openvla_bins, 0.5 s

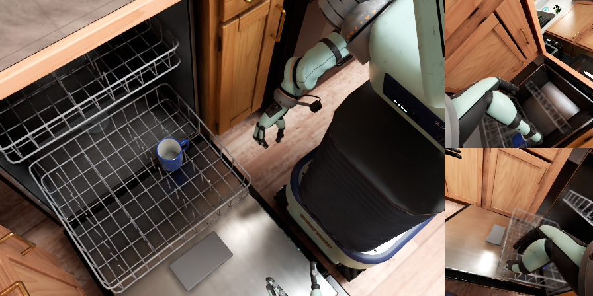R 132 -18 1109, 14 72 68, -93 32 -16, 24, tips 13 21 105, 18 57 106, 3 57 106. L 148 267 875, -34 -89 31, 94 -31 14, 81, tips 13 10 103, 18 -89 104, 3 -89 105. Camera 1289, 3 -43 -90

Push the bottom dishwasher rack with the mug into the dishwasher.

118 146 132 80 176 154 34 128 130 128 128 128 128 128 128 128 128 128 128 128 128 128 255 128 128 128 128 128 128 128 128 128
